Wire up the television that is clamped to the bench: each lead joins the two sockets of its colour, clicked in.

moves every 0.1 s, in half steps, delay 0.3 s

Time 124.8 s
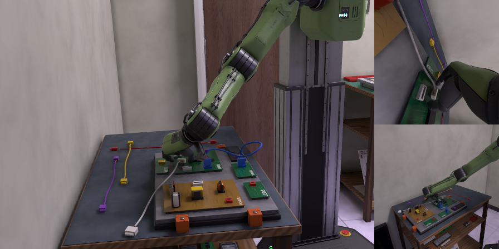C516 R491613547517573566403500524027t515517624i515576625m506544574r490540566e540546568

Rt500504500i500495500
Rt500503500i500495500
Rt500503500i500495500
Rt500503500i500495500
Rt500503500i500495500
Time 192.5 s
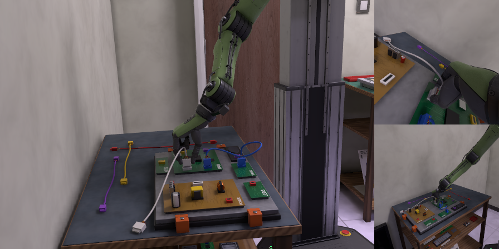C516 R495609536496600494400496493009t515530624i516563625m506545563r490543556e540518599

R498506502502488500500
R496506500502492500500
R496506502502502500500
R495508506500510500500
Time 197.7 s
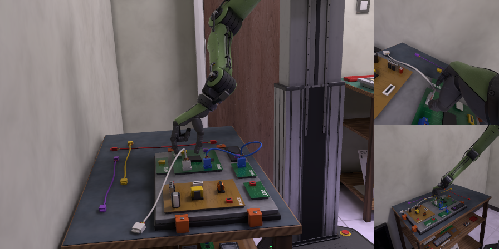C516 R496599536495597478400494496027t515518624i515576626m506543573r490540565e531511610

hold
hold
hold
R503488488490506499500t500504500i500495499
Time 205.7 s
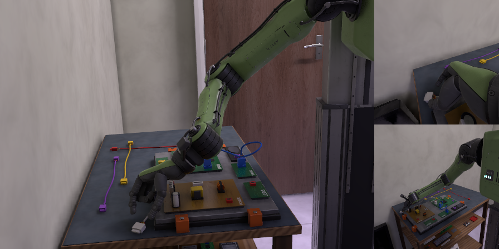C516 R469617469469580449417503555023t515520625i515574625m506543574r490540566e527555545

R498508498502500498500
R500504500
Rt498499499
Rt497499500
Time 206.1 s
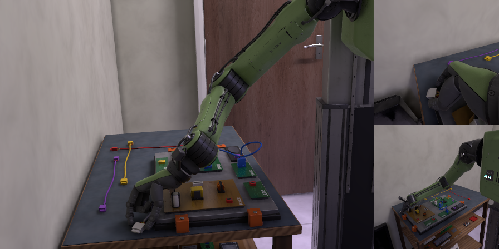C516 R468621467472582450416504555023t517520625i515574625m506543574r490540566e529557542

hold
Ri500500501
R500498502t496499500
hold
Rt496498499
Rt496498499
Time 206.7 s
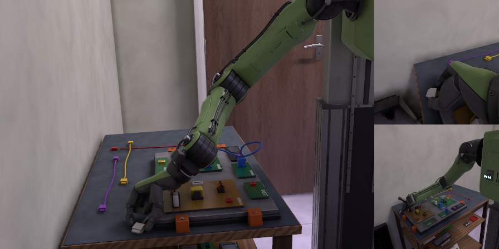C516 R468621467472582451417504555023t517520625i515574626m506543574r490540566e529557542

hold
Rt496498500
hold
Rt495498500i499501499
R502498502
hold
R502496502498500500500
Ri501500500
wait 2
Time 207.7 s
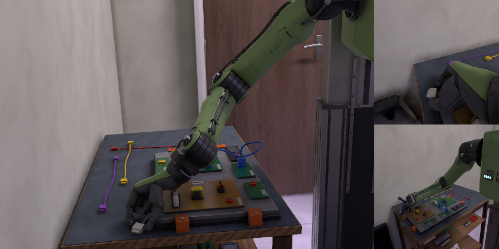C516 R467621467472582450417504555024t515520624i514574625m506543574r490540566e529557542

Rt499504500i499497500
Rt500504500i499497500
Rt500504500i500496500
Rt499504500i500496500
Ri500496500
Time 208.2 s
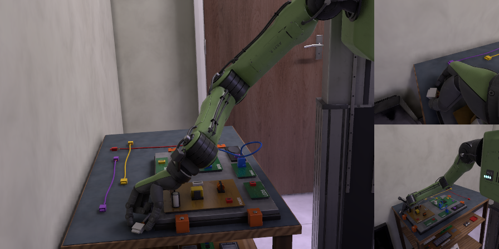C516 R468621467471582450417505555021t515522624i515573625m506543574r490540566e529557542

Rt499504500i500496500
Rt499504500i500496500
Rt500504500i500496500
Rt500499500i500498500
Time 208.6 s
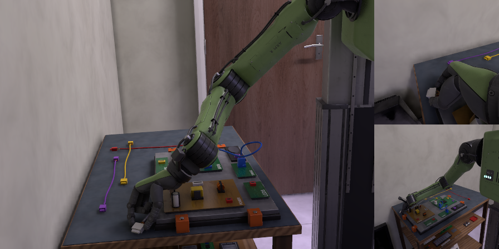C516 R468621467471582450417505555015t515526624i515568625m506543574r490540566e529557542

R500498500500500500500t501506498i501494498m500500499r500500499
Rt501514496i502487496m500500497r500500497
Rt502520493i503482494
Rt502519494m500500497r500500497
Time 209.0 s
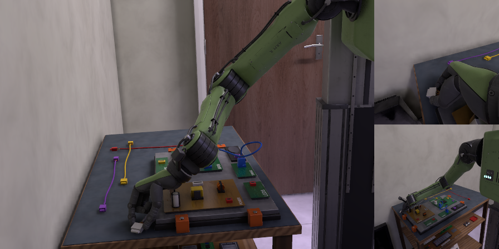C516 R468621467471582450417505555012t515528624i515566625m506543574r490540566e529557542

Rm500500497r500500497
Rm500500497r500500497
Rm500500497r500500497
Rm500500497r500501497
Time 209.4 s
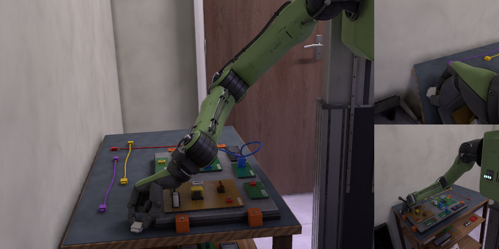C516 R468620467471582450417504555009t515530624i516565625m506543571r490540563e529557542

hold
Rm500500497r500501498
hold
Rm500501498r500501498
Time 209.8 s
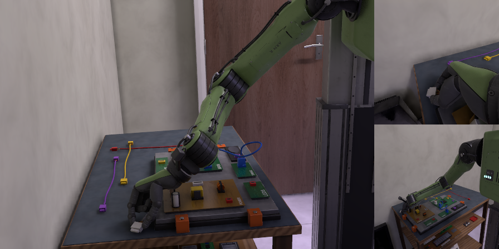C516 R468620467471582450417504555009t515530624i516565625m507544566r490542558e529557542

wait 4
Rt501509498i501491498
Rt499500500i500499500
Rt500499500i500501500
Rt500498500i500502500
hold
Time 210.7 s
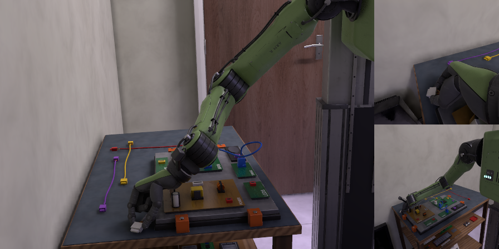C516 R468620467471582450417504555011t515529624i516566625m507544564r490543556e529557542

Ri500501500
hold
Rt500498500m500499504r500499504
Rt500497500i500501500m500499507r500499505
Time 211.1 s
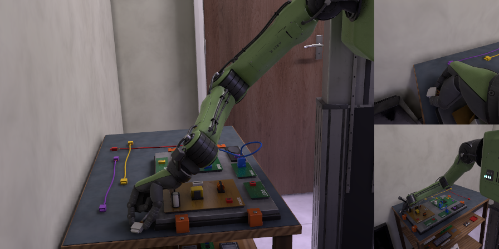C516 R468620467471582450417504555014t515527624i515568625m507544564r490543556e529557542

Rm500499507r500499505
R500500498504494500500i500501500m500500503r500499505
R498502496510486501500t500499500m500500502r500499505
R496502496510484501500m500500502
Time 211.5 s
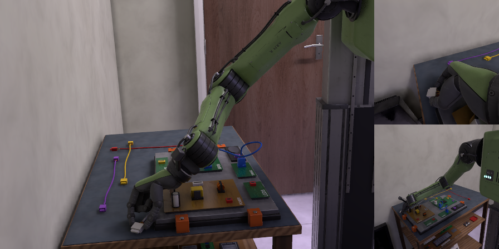C516 R468620467471582450417504555016t515525624i515569625m507543570r490541561e529557542

R498502498506490501500
Rt499498500m500501502
Rt498498501
hold
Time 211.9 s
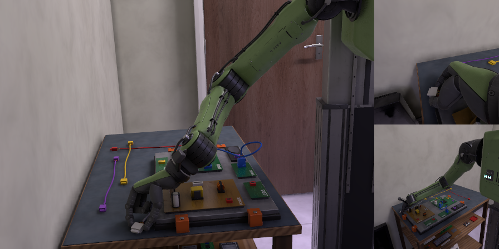C516 R467621466474584452412501548016t516525624i515569625m507543572r490540565e529557542

Rt497497501
hold
Rt498506500i499496500
R500498504
Rt499507499i500496500
Rt499507499i500495500
R498498502500500500500i501496499
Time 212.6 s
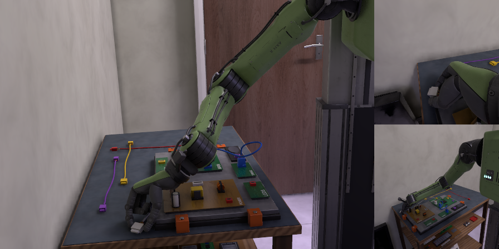C516 R467621466475584452412501548016t516525625i515569625m507544574r490540566e529557542

Rt501512497i502488497m500500498r500500498
Rt502515495i503485495m500500497r500500497
Rt501509497i501491497m500500497
Rm500500497r500500497
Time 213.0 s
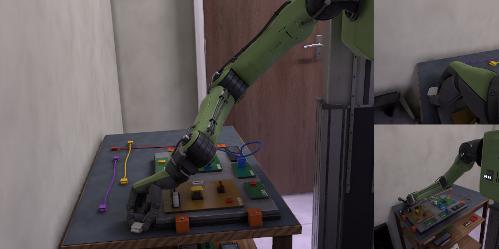C516 R467621467474584452412500548010t515530625i515566626m507544574r490540565e528556542

Ri501492498m500500497r500500497
Rm500500497
R500496500t501509498m500500497r500500497
R500484500e500484498
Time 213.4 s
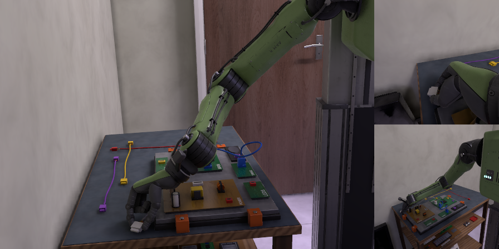C516 R467621467474584452412500548010t515530624i515565625m507544570r490540562e528556542

R500468500m500500497r500501497e500468498
R500452500e500454500
R502444500e498450504
R500438500m500501498r500501499e496448504
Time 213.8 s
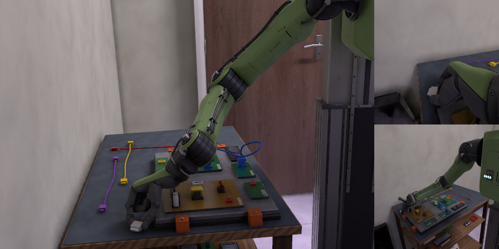C516 R467619467474584452412500548010t515530624i516566625m507544566r490540558e528553542

R500446500e498450502
R500450500e500452500
R500452500e500454500
R500454500e500454500
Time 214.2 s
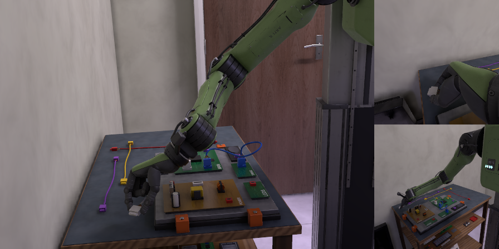C516 R467607467474584452412500548010t515530624i516566625m507545563r490542556e528542543

R500464502e504458496
R500480502
hold
Rt502509498r499501500
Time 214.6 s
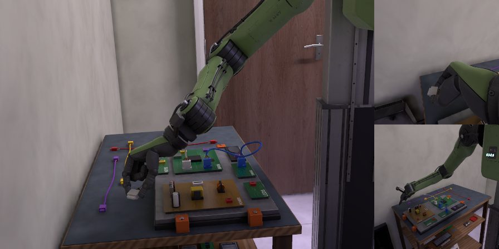C516 R467598467474584452412500548010t515530624i516566625m507545563r490542556e528533542

hold
hold
R502498500
hold
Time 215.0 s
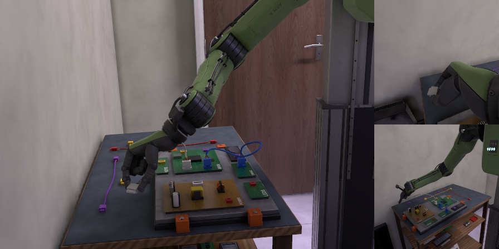C516 R467597467474584452412500548010t516530624i516566625m507545563r490542556e528532542

hold
R510494515512498501500
R522488537528496505500i501490497
R539482563550488506500t501510497
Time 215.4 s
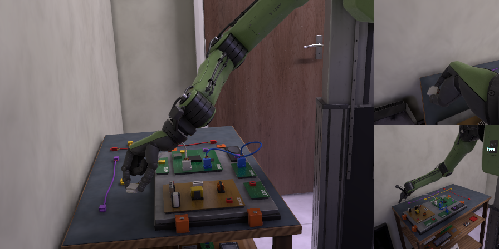C516 R467596467474584452412500548010t517530625i515566625m507545563r489543556e528532542

R553478585568482506500
R564482592576478501500t501512496i502488497
R572490591579476493500t500514495i502486496
R581502584576474487500t500517495i502484495
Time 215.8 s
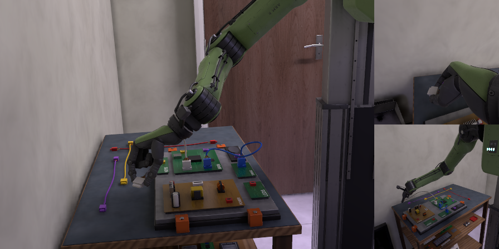C516 R473594477473592473410486541010t517530625i515565625m507545563r489543556e527529549

R588514579569472478500t501518494i503482494
R591532569556474472500t501520493i503480493
R586548558542480469500t502521493i504479493
R556556537523488474500t501518494i503482494
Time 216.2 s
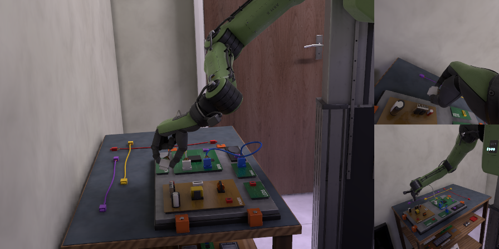C516 R488593497479596520404476513009t517531624i515565625m507545563r489543556e528529555

R525550513506494485500t500511497i502488497
R506532501t500509498i501491498
Rt499510497
hold
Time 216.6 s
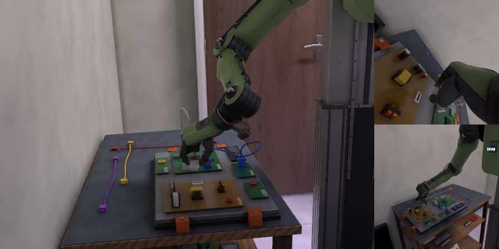C516 R502601508491591541400492497009t517531624i516565625m507545563r489543556e534533559

hold
hold
hold
R500506498500500498500
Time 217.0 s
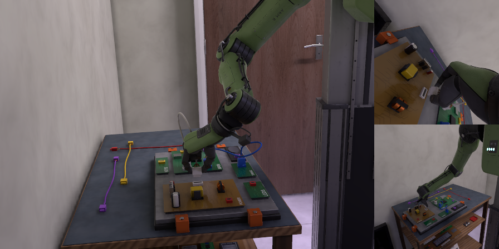C516 R503605508494591541400495496010t516531624i515566625m507545563r489543556e536535559

R500510500498500498500
R500510500496498498500
R500508500
R500506500
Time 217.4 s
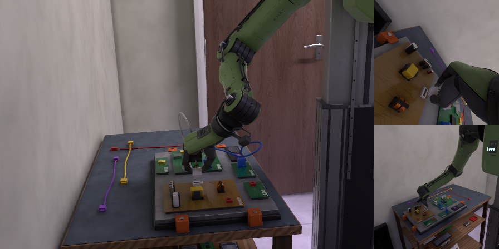C516 R503606508494591541400495496010t515531624i515566625m507545563r489543556e536535559

hold
R500500500498500500500
R500500500
hold
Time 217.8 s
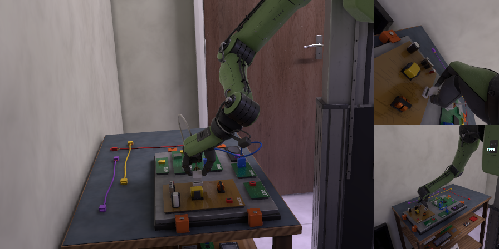C516 R503607508495592539400496496010t515531624i515566625m507545563r489543556e537536559

hold
Rt501511497i502489497
hold
Ri501489497
hold
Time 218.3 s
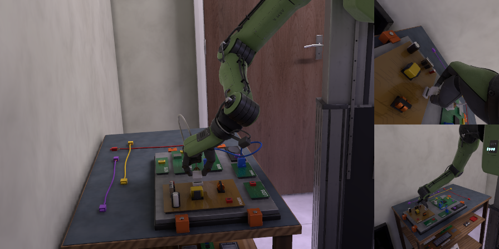C516 R503607508494592539400496496010t515531624i515566625m507545563r489543556e536535559

hold
hold
hold
R502502500502496498500
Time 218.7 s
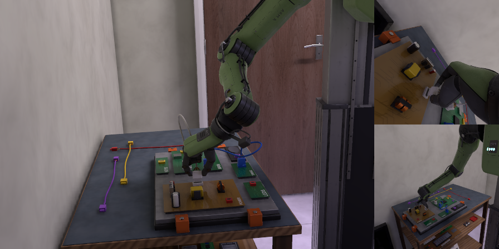C516 R503607508494592539400496496010t515531624i515566625m507545563r489543556e536535559

R502504500502494496500
R502506502502494496500t500510498i501491498
R502506502500494498500t500509498
R500504502498494498500
R500502500
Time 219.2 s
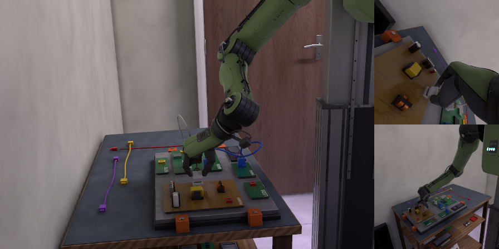C516 R503608508495592540400497493010t515531624i515566625m507545563r489543556e537535560

R500504500498498500500
hold
R500504500496500500500t501510498
Rt502512497i502488497
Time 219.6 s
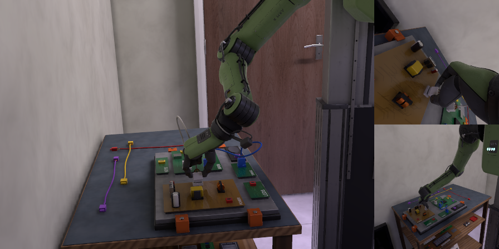C516 R503609508494592539401498490010t515531624i515566625m507545563r489543556e536535561

R500504500496500500500t502513496i502486496
R500504500496500500500t503515495i503484495
Rt503517495i503482495
Rt503518494i503481494
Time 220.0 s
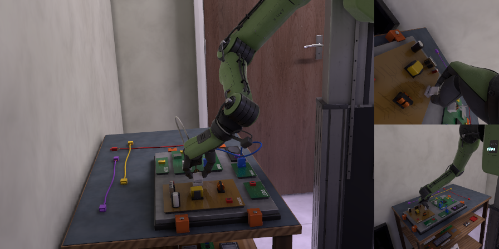C516 R503609508494593537401498489009t514532624i515566625m507545563r489543556e536534561

R500502498
hold
hold
R500502498498504500500
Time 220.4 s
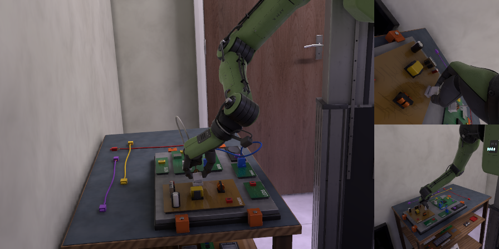C516 R503609508494593536401497489009t513532624i515566625m507545563r489543556e536534561

R500504498498508500500
R500504496496508502500
R500504496492506501500
R500504496490502501500
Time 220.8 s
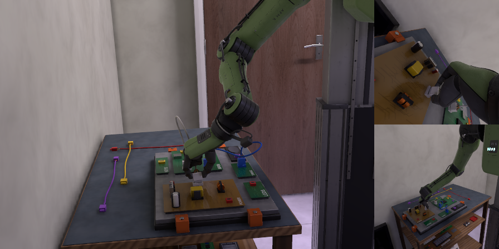C516 R503609508494593535400497491009t513532624i515566625m507545563r489543556e537535561

R500502496488500501500
R500502496486498500500
R500504496488498501500
R501504494492498499500
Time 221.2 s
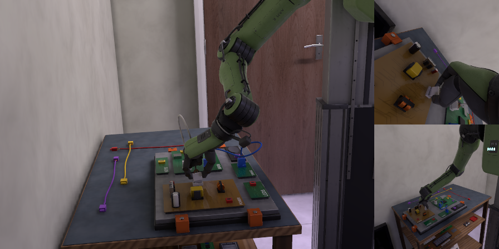C516 R503609507494595531400496494008t511533624i515567625m507545563r489543556e536534562

hold
hold
R498504496
hold
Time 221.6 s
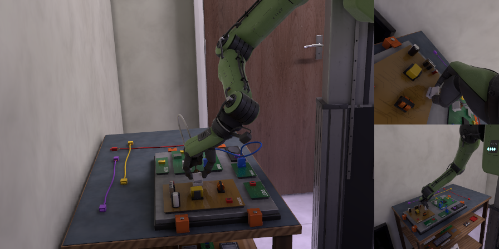C516 R504609507493597525400495494008t511533623i515567625m507545563r489543556e535532564

hold
R498502496492506501500
R499502494488512501500
R499502494484514502500t506516495i503482494
